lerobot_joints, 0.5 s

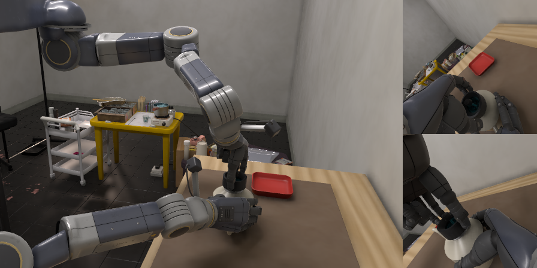R joints 30 42 -83 74 75 -14 39, 554 92 924, -4 91 -42, 100 4 0, 93, tips 15 -7 124, 21 101 125, 4 100 127, -12 98 123, -28 96 107. L joints 4 93 -106 64 75 -104 138, 553 101 988, 0 0 -100, -18 -98 0, 62, tips 16 -7 125, 24 -85 125, 6 -84 125, -10 -43 57, -22 -41 52. Torso joints 629. Base. Camera 579 -670 1388, -14 92 -36, 99 16 5
{"right_j1.pos": 29.8, "right_j2.pos": 41.7, "right_j3.pos": -83.2, "right_j4.pos": 73.9, "right_j5.pos": 74.8, "right_j6.pos": -14.3, "right_j7.pos": 39.2, "right_grip.pos": 97, "right_thumb_x.pos": 14.8, "right_thumb_y.pos": -7.2, "right_thumb_z.pos": 124.3, "right_index_x.pos": 21.2, "right_index_y.pos": 101.5, "right_index_z.pos": 125.3, "right_middle_x.pos": 3.6, "right_middle_y.pos": 100.0, "right_middle_z.pos": 126.7, "right_ring_x.pos": -12.2, "right_ring_y.pos": 97.8, "right_ring_z.pos": 123.2, "right_little_x.pos": -28.2, "right_little_y.pos": 96.1, "right_little_z.pos": 106.6, "left_j1.pos": 3.9, "left_j2.pos": 92.7, "left_j3.pos": -106.5, "left_j4.pos": 63.7, "left_j5.pos": 75.1, "left_j6.pos": -104.4, "left_j7.pos": 138.1, "left_grip.pos": 65, "left_thumb_x.pos": 16.0, "left_thumb_y.pos": -7.3, "left_thumb_z.pos": 124.7, "left_index_x.pos": 24.4, "left_index_y.pos": -84.9, "left_index_z.pos": 125.4, "left_middle_x.pos": 6.4, "left_middle_y.pos": -84.4, "left_middle_z.pos": 125.4, "left_ring_x.pos": -10.2, "left_ring_y.pos": -42.8, "left_ring_z.pos": 56.6, "left_little_x.pos": -21.9, "left_little_y.pos": -41.3, "left_little_z.pos": 51.6, "t1.pos": 628.8, "forward.pos": 0.0, "left.pos": 0.0, "turn_left.pos": 0.0}

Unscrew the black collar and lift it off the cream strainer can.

{"right_j1.pos": 29.8, "right_j2.pos": 41.7, "right_j3.pos": -83.2, "right_j4.pos": 73.8, "right_j5.pos": 75.1, "right_j6.pos": -14.4, "right_j7.pos": 39.1, "right_grip.pos": 82, "right_thumb_x.pos": 16.8, "right_thumb_y.pos": 36.1, "right_thumb_z.pos": 125.4, "right_index_x.pos": 20.4, "right_index_y.pos": 78.0, "right_index_z.pos": 129.1, "right_middle_x.pos": 3.5, "right_middle_y.pos": 82.1, "right_middle_z.pos": 126.7, "right_ring_x.pos": -12.0, "right_ring_y.pos": 93.7, "right_ring_z.pos": 123.8, "right_little_x.pos": -28.2, "right_little_y.pos": 96.1, "right_little_z.pos": 106.6, "left_j1.pos": 24.4, "left_j2.pos": 97.4, "left_j3.pos": -108.4, "left_j4.pos": 93.0, "left_j5.pos": 57.8, "left_j6.pos": -71.1, "left_j7.pos": 95.7, "left_grip.pos": 72, "left_thumb_x.pos": 15.0, "left_thumb_y.pos": -4.3, "left_thumb_z.pos": 124.7, "left_index_x.pos": 23.4, "left_index_y.pos": -88.6, "left_index_z.pos": 125.4, "left_middle_x.pos": 6.4, "left_middle_y.pos": -89.0, "left_middle_z.pos": 125.3, "left_ring_x.pos": -10.2, "left_ring_y.pos": -41.6, "left_ring_z.pos": 63.8, "left_little_x.pos": -21.7, "left_little_y.pos": -39.5, "left_little_z.pos": 58.4, "t1.pos": 628.9, "forward.pos": -0.1, "left.pos": 0.0, "turn_left.pos": 0.0}
